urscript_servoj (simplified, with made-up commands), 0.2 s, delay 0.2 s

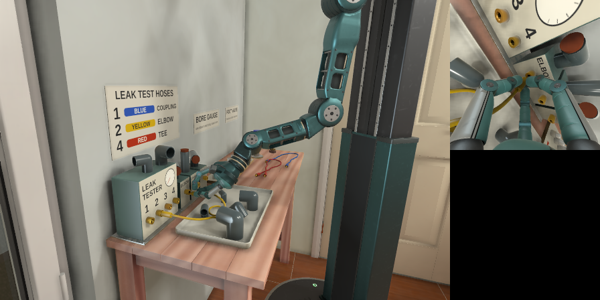R joints 10 -2 77 38 -40 38, 519 -72 868, 73 -39 -56, -16 -90 41, 11, tips 0 -14 152, 9 5 151, -14 8 151. Torso joints 838. Base. Camera 649 741 1211, -26 -94 -24, -96 26 1
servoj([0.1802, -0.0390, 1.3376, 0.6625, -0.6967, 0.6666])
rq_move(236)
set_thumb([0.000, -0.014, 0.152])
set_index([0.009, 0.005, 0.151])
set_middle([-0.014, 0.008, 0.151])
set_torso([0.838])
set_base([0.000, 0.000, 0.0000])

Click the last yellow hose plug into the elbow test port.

servoj([0.1882, -0.0274, 1.3236, 0.6706, -0.6943, 0.6519])
rq_move(255)
set_thumb([0.000, -0.001, 0.146])
set_index([-0.002, -0.002, 0.143])
set_middle([0.001, -0.001, 0.143])
